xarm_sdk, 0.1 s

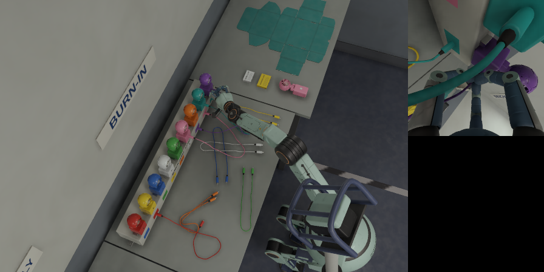R 699 -392 123, 70 -61 -36, 30 -20 93, 1, tips 0 -10 133, 4 3 130, -8 5 133. Base. Camera 211 709 1868, 22 -42 -88, -92 -39 -4
arm.set_servo_cartesian([698.9, -391.5, 122.6, 111.0, 2.2, 49.9])
arm.set_gripper_position(3)
arm.move_thumb(0.0, -9.7, 133.2)
arm.move_index(4.5, 2.6, 130.3)
arm.move_middle(-8.4, 5.4, 133.4)
base.move(0.0, 0.0, 0.0)

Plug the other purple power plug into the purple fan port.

arm.set_servo_cartesian([695.6, -391.4, 122.7, 110.9, 2.2, 49.9])
arm.set_gripper_position(0)
arm.move_thumb(0.0, 0.6, 125.5)
arm.move_index(-4.6, -2.6, 123.1)
arm.move_middle(4.6, -3.0, 121.9)
base.move(0.2, 0.0, 0.0)
